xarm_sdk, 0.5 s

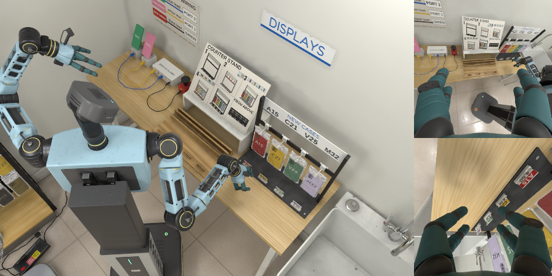R 113 -563 142, 5 -46 -89, 93 -31 21, 50, tips 19 -33 131, 19 33 131, -19 33 131, -19 -33 131. L 383 53 666, 22 -71 -67, -85 -48 23, 112, tips 19 66 131, 19 -66 131, -19 -66 131, -19 66 131. Base. Camera -613 -326 1587, 56 -4 -83, -6 -100 1
right.set_servo_cartesian([112.9, -562.9, 142.5, 166.8, 24.3, 66.1])
right.set_gripper_position(380)
right.move_thumb(18.8, -33.3, 131.3)
right.move_index(18.6, 32.8, 131.1)
right.move_middle(-18.6, 33.3, 130.9)
right.move_ring(-18.6, -33.4, 131.4)
left.set_servo_cartesian([383.3, 53.3, 666.0, 161.3, -44.7, -47.2])
left.set_gripper_position(850)
left.move_thumb(18.6, 66.1, 131.0)
left.move_index(18.6, -66.1, 131.0)
left.move_middle(-18.6, -66.1, 131.0)
left.move_ring(-18.6, 66.1, 131.0)
base.move(0.0, 0.0, 0.0)

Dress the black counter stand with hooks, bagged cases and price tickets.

finish()
